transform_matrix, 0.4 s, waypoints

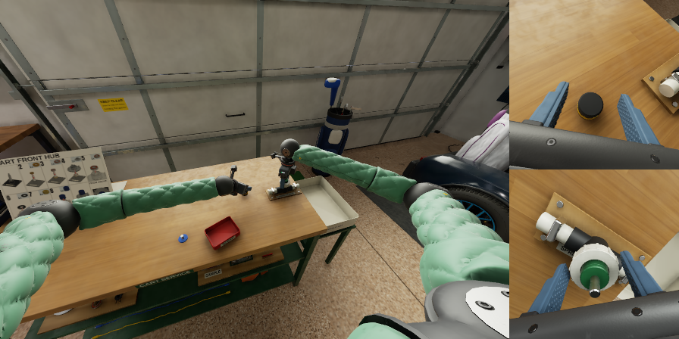R 759 -344 80, 0 0 -100, 75 -66 0, 66. L 800 -128 60, 56 -51 -66, -68 -74 0, 64. Head -14 38. Camera 148 -25 698, 76 -19 -62, -24 -97 0
right matrix: 0.663 0.749 -0.002 0.759 0.749 -0.663 0.004 -0.344 0.002 -0.004 -1.000 0.080; gripper: 0.066
left matrix: 0.483 -0.675 0.557 0.800 -0.444 -0.738 -0.509 -0.128 0.755 -0.001 -0.656 0.060; gripper: 0.064
head: -0.246 0.662

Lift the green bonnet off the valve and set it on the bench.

right matrix: 0.998 -0.068 0.001 0.759 -0.068 -0.998 -0.001 -0.345 0.001 0.001 -1.000 0.079
left matrix: 0.473 -0.687 0.551 0.799 -0.454 -0.726 -0.516 -0.129 0.755 -0.006 -0.656 0.061
head: -0.247 0.662
